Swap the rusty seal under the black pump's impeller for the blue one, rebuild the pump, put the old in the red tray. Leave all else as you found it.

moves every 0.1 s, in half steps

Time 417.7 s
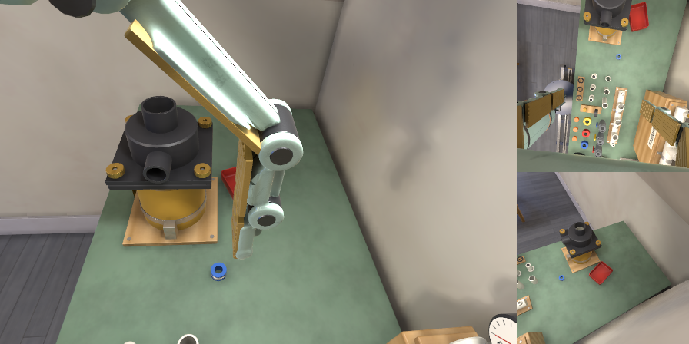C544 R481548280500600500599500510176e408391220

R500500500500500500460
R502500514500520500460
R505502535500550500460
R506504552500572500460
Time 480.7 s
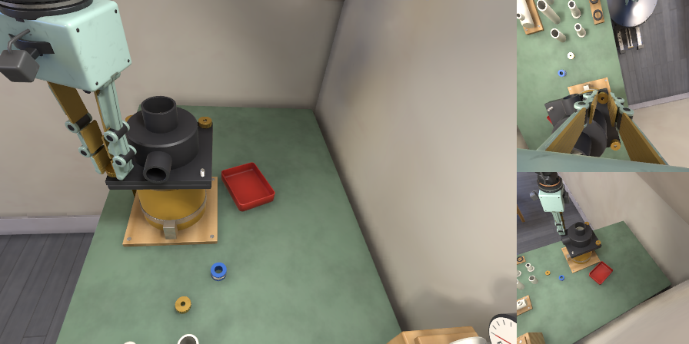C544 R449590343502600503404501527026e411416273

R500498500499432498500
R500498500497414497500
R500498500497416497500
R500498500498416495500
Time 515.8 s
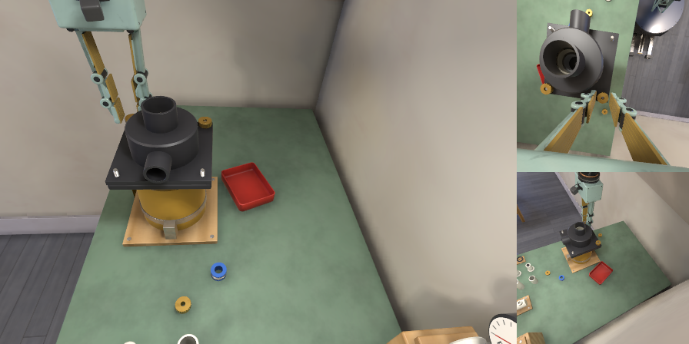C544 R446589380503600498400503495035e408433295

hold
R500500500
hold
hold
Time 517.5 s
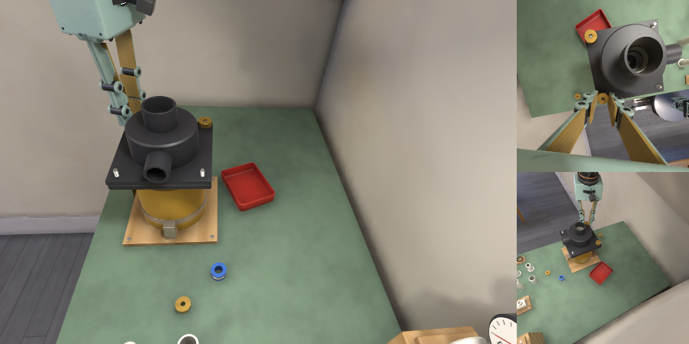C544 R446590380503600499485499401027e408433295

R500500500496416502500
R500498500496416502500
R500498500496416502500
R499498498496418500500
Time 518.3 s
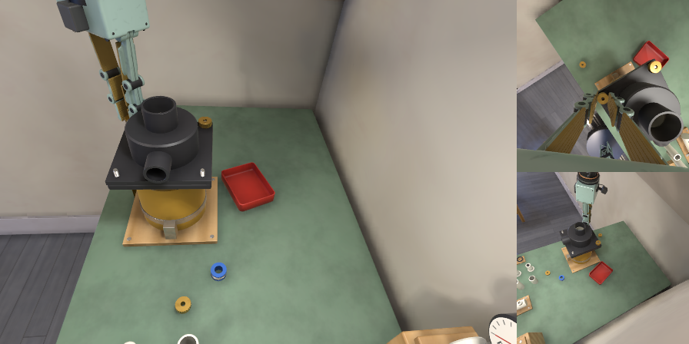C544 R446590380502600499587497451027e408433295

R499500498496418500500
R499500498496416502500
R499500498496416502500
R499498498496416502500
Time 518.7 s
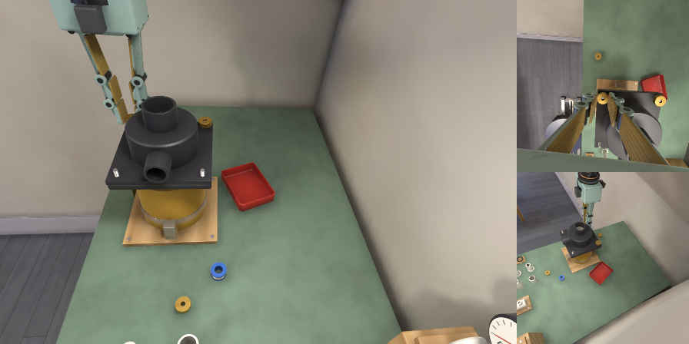C544 R446590380502600498600498509027e408434295

R499498498498416501500
R499498498496418502500
R502498499496418502500
R502496499495416502500
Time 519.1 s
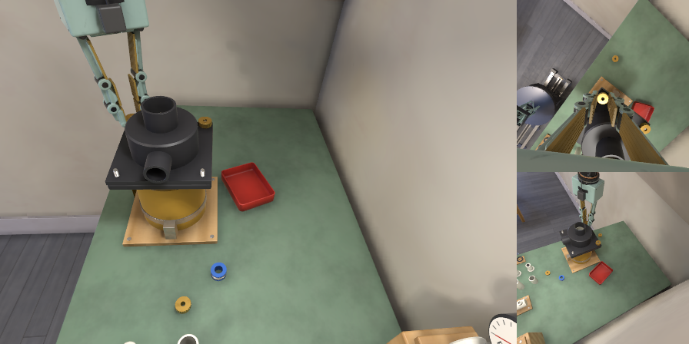C544 R446590380503600498577499564027e408433295

R502496499496416502500
R500496500496416502500
R500494500496416502500
R502494499496416502500
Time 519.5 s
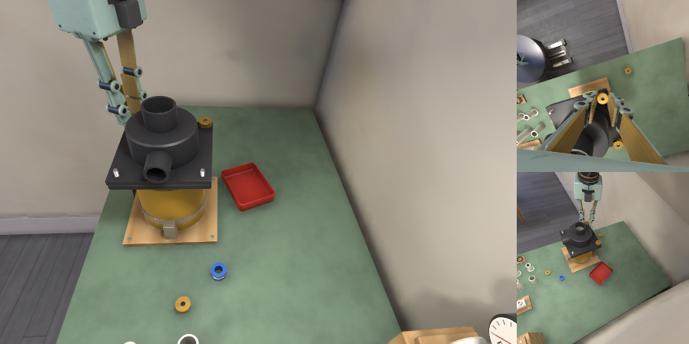C544 R446589380503600498526501596027e408433295

R500494500496418502500
R500498500499436503500
R500500500498468501500
hold
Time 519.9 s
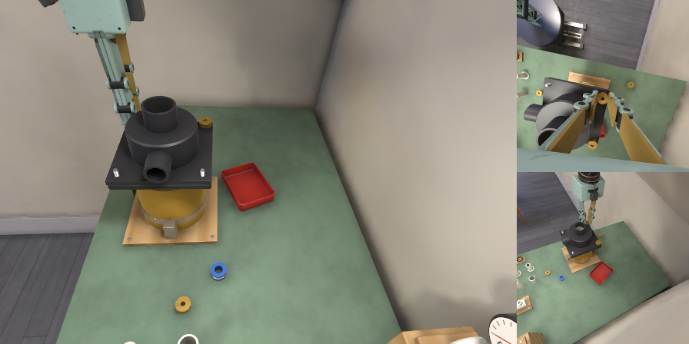C544 R446588380502600498483503598027e408433294

hold
R499498498500500500500
hold
hold
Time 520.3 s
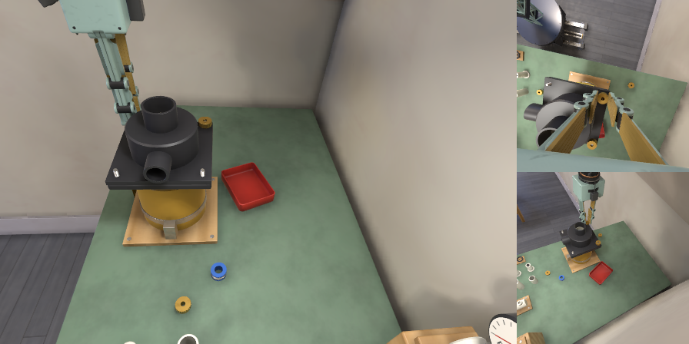C544 R446588380503600498482503598027e408433294

R500484500
R501468502500502500500
R499456512502514499500
R494464527502532499500
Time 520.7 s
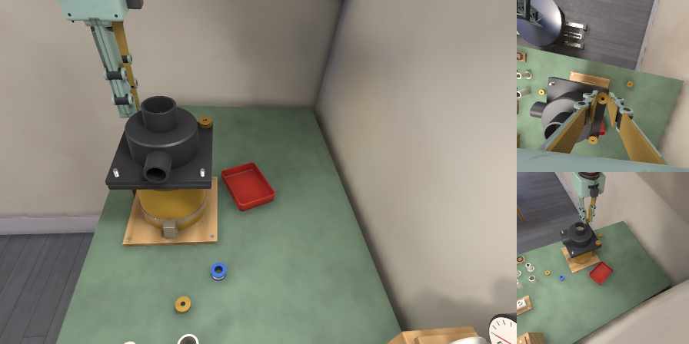C544 R446583381503600498486502599027e407431293

R491494552500550500500
R486524576500562500500
R484552591502570499500
R482562591504576498500
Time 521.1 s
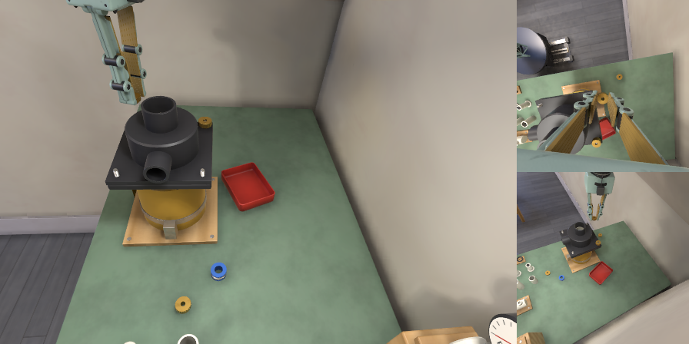C544 R443585395502600496528503596027e407441302

R484570591508580499500
R485576592508582499500
R484580591508584499500
R485582588508584499500
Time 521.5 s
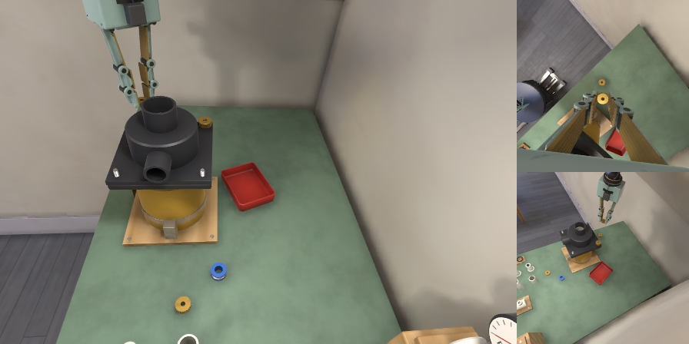C544 R440600413501600497576502565027e407460317

R485588579508584499500
R486594572506582499500
R489606558506582499500
R494610545506582499500
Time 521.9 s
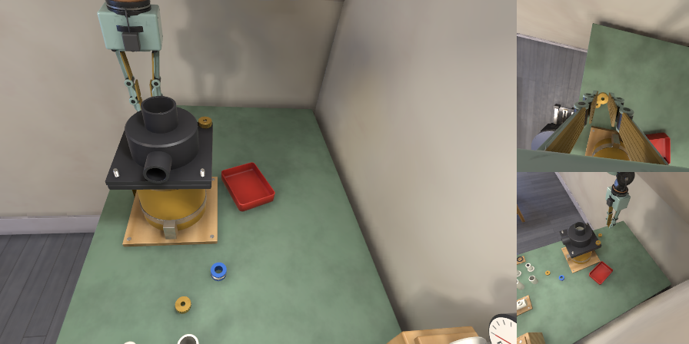C544 R437619428500600497599500511027e407483328

R496600526506570499500
R499586512506552499500
R499564503506530499500
R501544502
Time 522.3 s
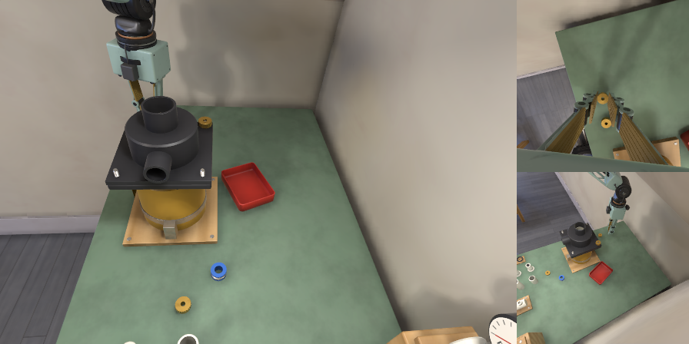C544 R437637431500600499596500472027e408495332

R500520500502502499500
R500508500
hold
hold
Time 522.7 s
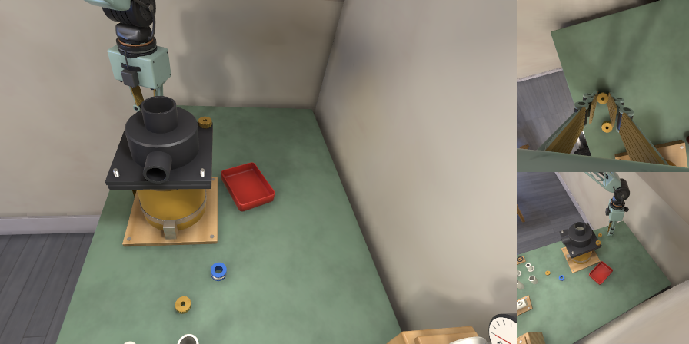C544 R437639431500600500596500471027e408496333

R500504500500500500517
hold
hold
hold
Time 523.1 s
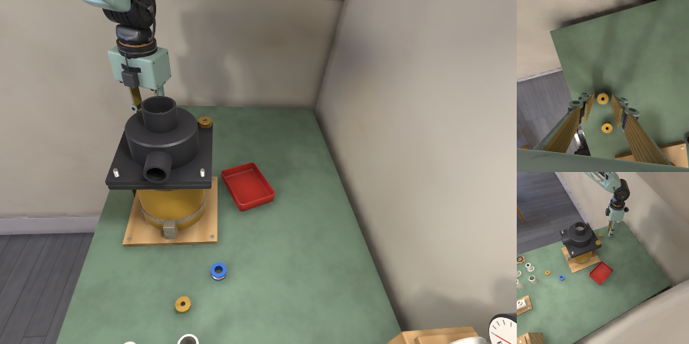C544 R437640431500600500596500471044e408496333

hold
hold
R501472497500510500500
R501442497500524500492
R503410497500548500500
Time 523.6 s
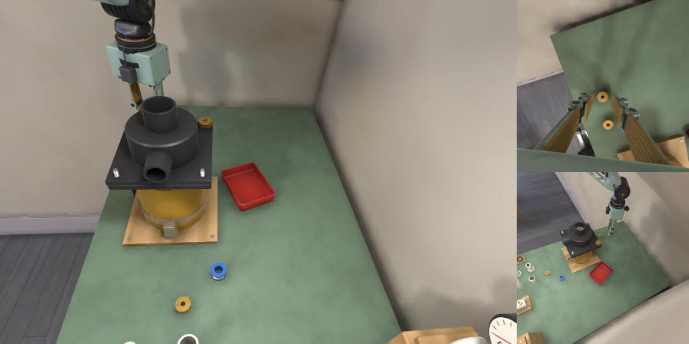C544 R437634431500600501593500464044e407492332

R506404495498570501500
R510402489496582502500
R515402484496584502500
R521404479498584501500
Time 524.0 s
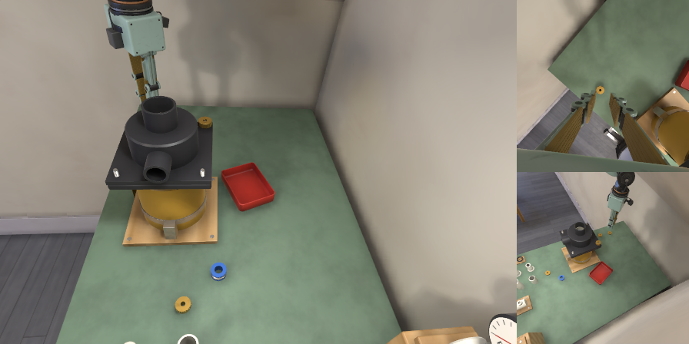C544 R439614429500600500561500421036e407480327

R527408472498582501500
R535412466496582502500
R538416463496582502500
R544424456496584502500
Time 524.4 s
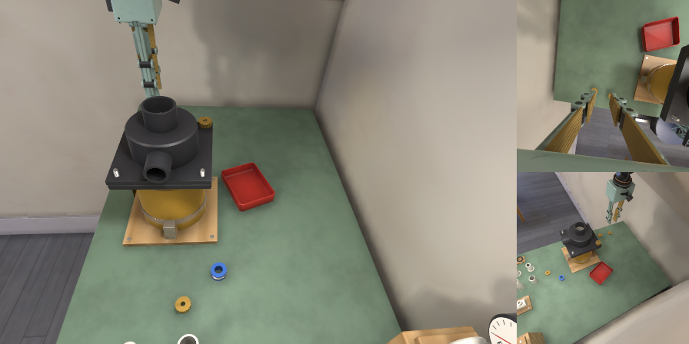C544 R445596423500600500506500400036e410467319

R549428449496584502500
R554436445496584500500
R559442441496584500500
R561448440496582500500
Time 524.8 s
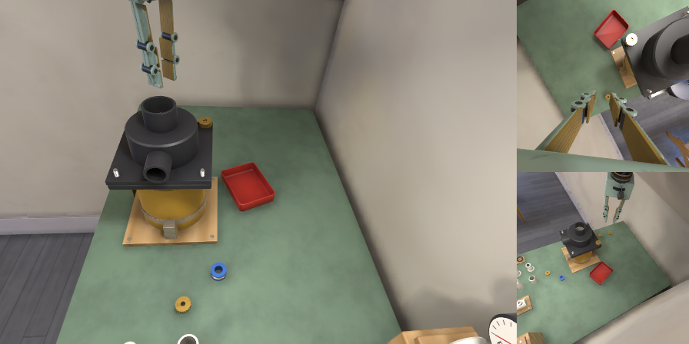C544 R456582411499600500448499415036e415455310

R563454436496582500500
R565460435496582500500
R564466434496582500500
R568476432496582500500
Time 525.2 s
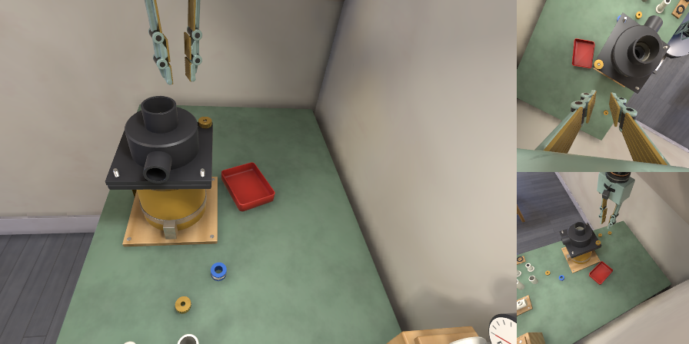C544 R469574398498600499409498459036e422446300

R567490430495582498500
R561516440495578498500
R546542455495572498500
R527566472495556498500
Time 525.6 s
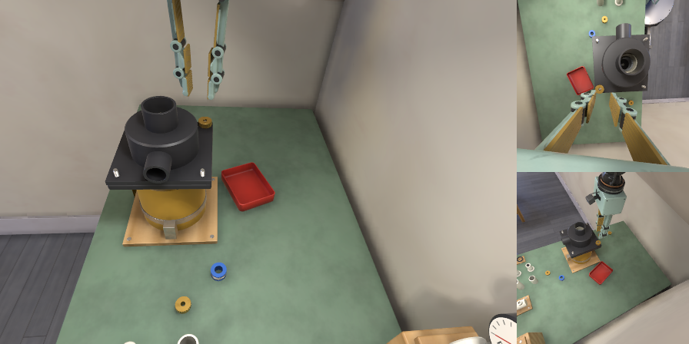C544 R480574386497600499400498508036e429443294

R510572489497540497500
R501562497499520498500
R500552500499506498500
R500528500
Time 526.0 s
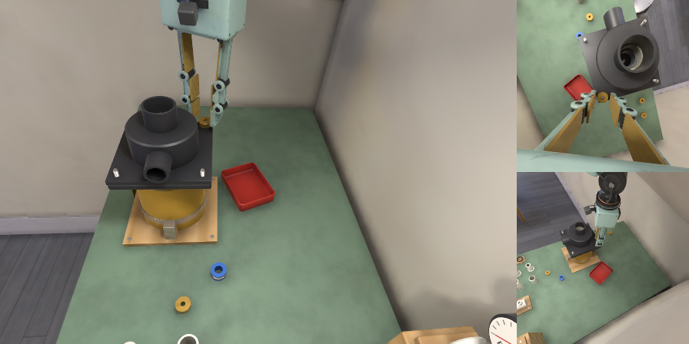C544 R483589384497600497405498533036e431449297

hold
R500498500
hold
hold
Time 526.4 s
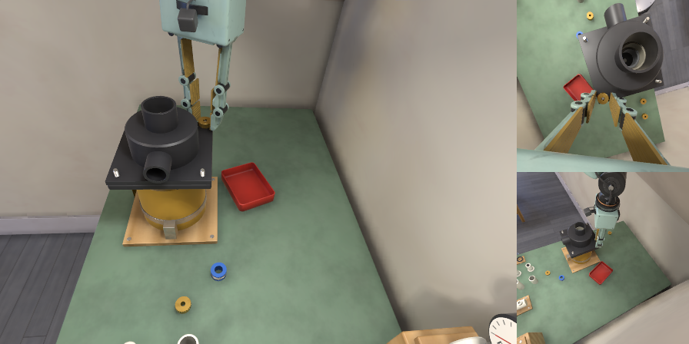C544 R483590384498600497405499532036e431449297

hold
R500500500500500500464
hold
hold
hold
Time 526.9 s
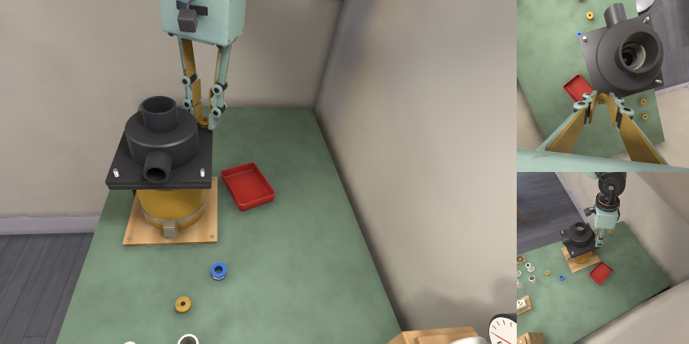C544 R483590384498600497405499532027e431449297

hold
hold
hold
hold
R500500500501466502500
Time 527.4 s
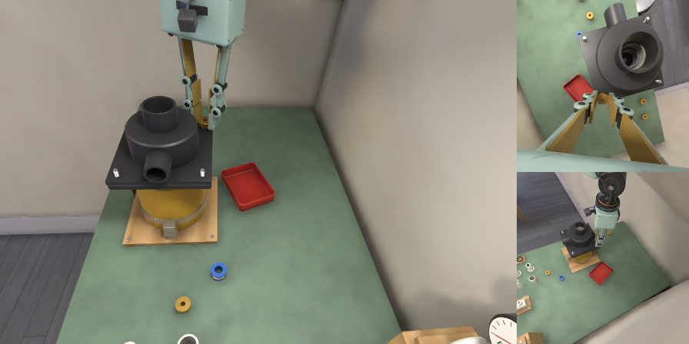C544 R483590384498600497405499531026e431449297

R500498500501432502500
R500498500503416503500
R500498500503416503500
R500498500502416504500
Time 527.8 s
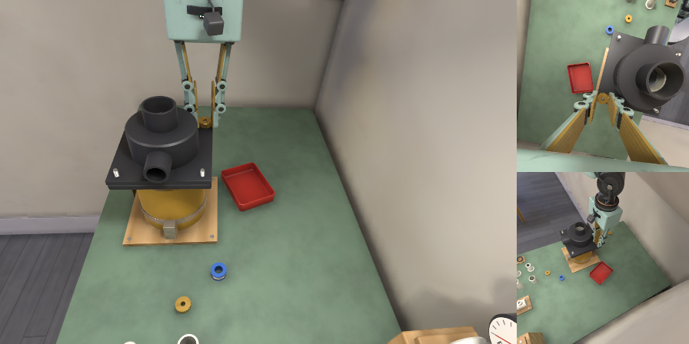C544 R483590384499600498404498472026e431448297

R500498500500416504500
R500498500500416504500
R500498500502416504500
R500498500502416504500
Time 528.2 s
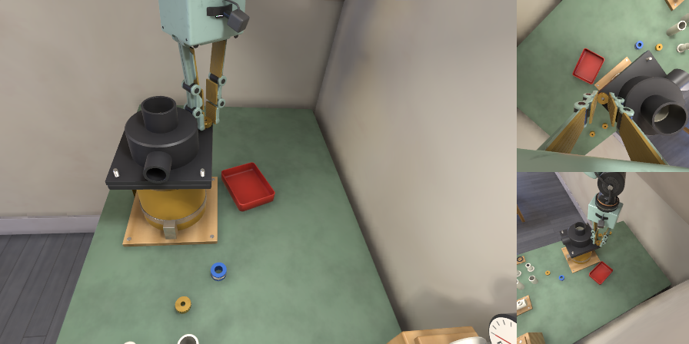C544 R483590384498600498437497422026e431449297

R500498500502416504500
R500498500502416504500
R500498500501416502500
R500498500501414502500
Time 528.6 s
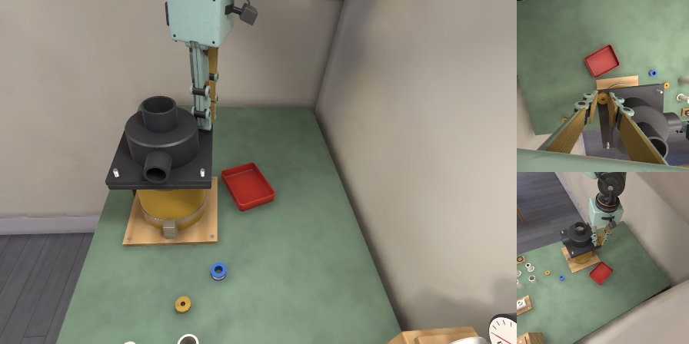C544 R483590384498600498493497400026e431449297

R497498499501414502500
R497498499502416504500
R497498499502416504500
R499498498502416504500
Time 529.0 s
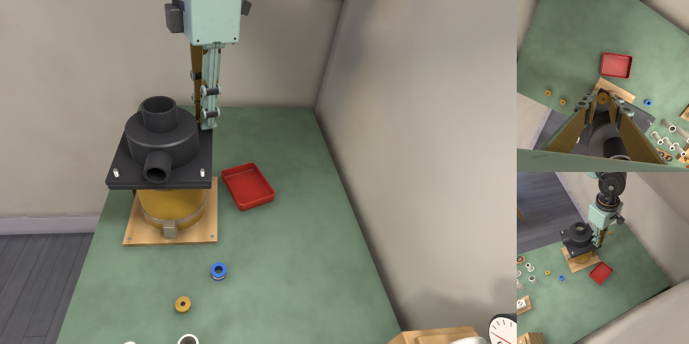C544 R483590384498600497552499415026e431449297

R499500498501416502500
R499500498503416501500
R499500498502416504500
R499500498502416504500
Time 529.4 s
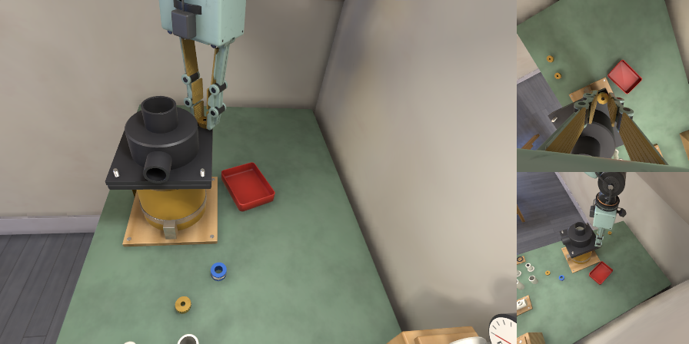C544 R483590384498600497592501460026e431449297

R499500498502416504500
R499500498502416504500
R500500500502416504500
R500500500502416504500
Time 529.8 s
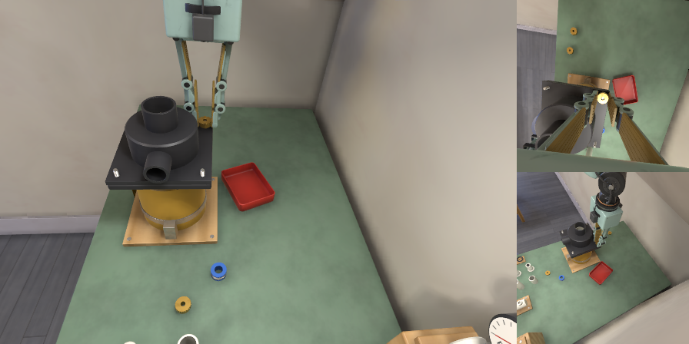C544 R483590384498600497599502512026e431449297

R500500500502414504500
R500500500502414504500
R500500500502416504500
R500500500502416504500
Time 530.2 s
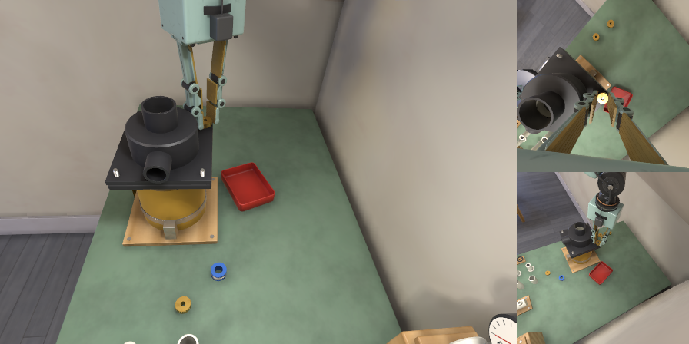C544 R483590384498600498569503572026e431449297

R500500500502416504500
R500500500501416502500
R500500500501416502500
R500500500501416502500
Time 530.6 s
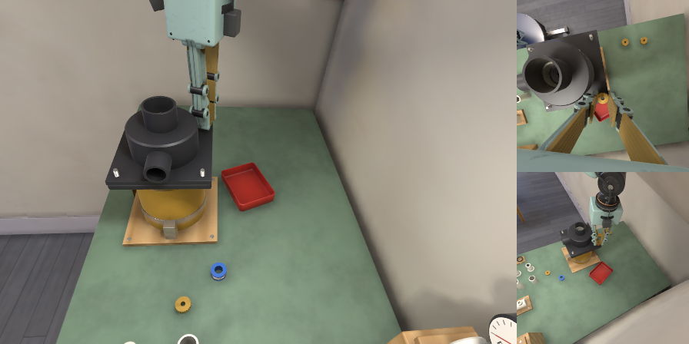C544 R483590384498600498515503599026e431449297

R500500500502416504500
R500500500502414504500
R500500500502414504500
R500500500501416502500
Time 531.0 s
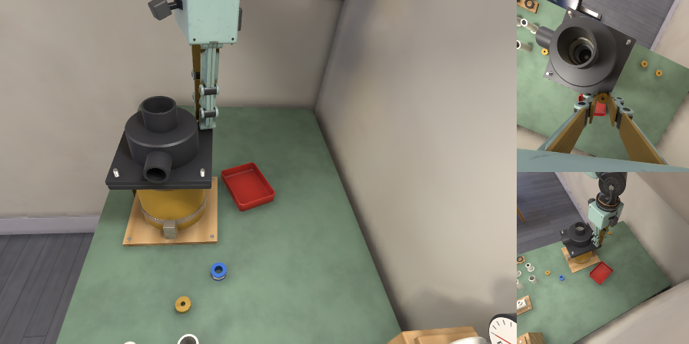C544 R483590384498600497456502590026e431449297

R500500500503416501500
R500500500503436503500
hold
R500500500501494502500
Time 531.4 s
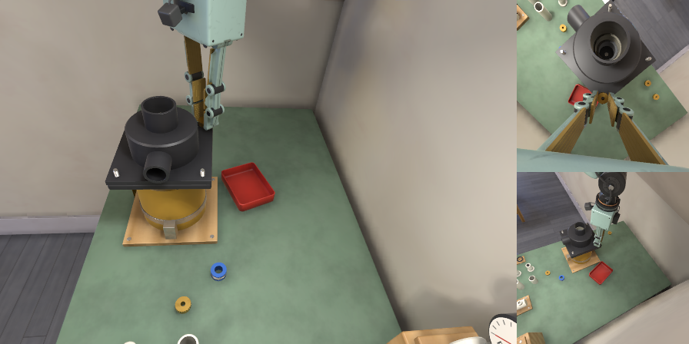C544 R483590384498600497427500568026e431449297

R500500500500500500500
R500500500500500500510
R500500500500500500509
hold
hold
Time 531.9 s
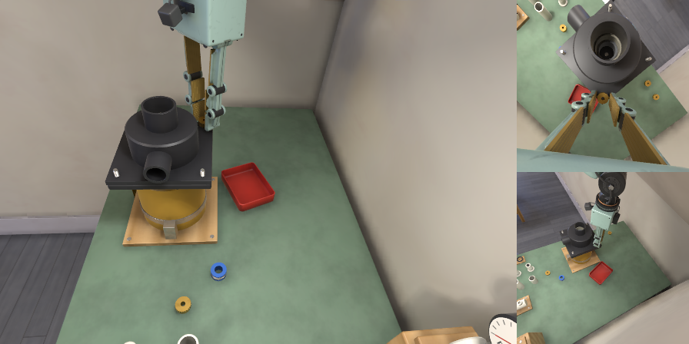C544 R483590384498600497427500568035e431449297

hold
R500492500500522500500
R500480500499556498500
R502472499498578496500
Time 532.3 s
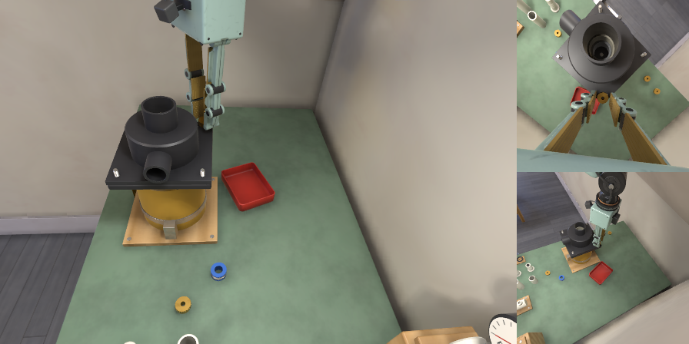C544 R483588384498600497440501580035e431448297

R500476500497586497500
R500488500497586499500
R500496500497586499500
R499500498499586498500
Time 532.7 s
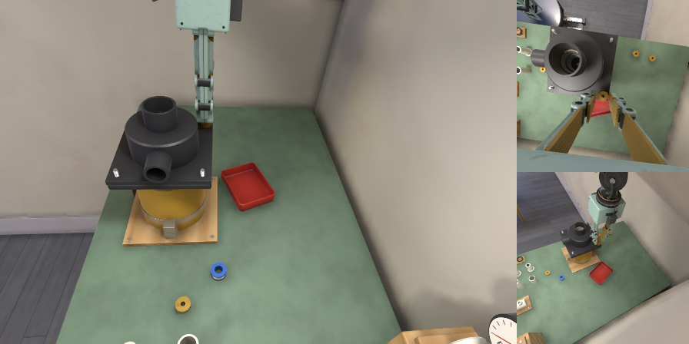C544 R483585384498600497497503600035e431447296

R500500500498586496500
R500500500498586496500
R500500500497586499500
R500500500497586499500
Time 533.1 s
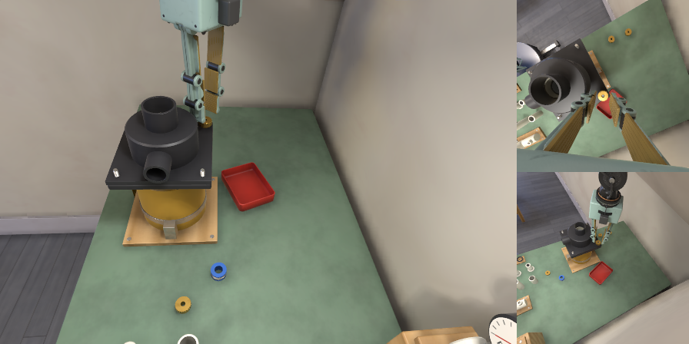C544 R483585384498600497556503583035e431447296

R500500500499586498500
R498500501498586496500
R500500500497586497500
R500502500497586499500
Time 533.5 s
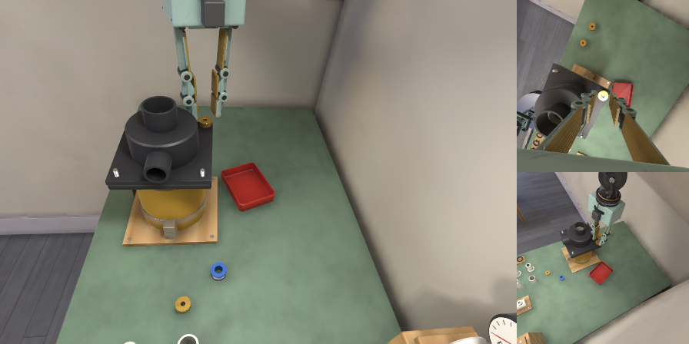C544 R483585384498600497594503534035e430447296

R500502500499586498500
R500498500498586496500
R500498500498586496500
R500500500497586499500
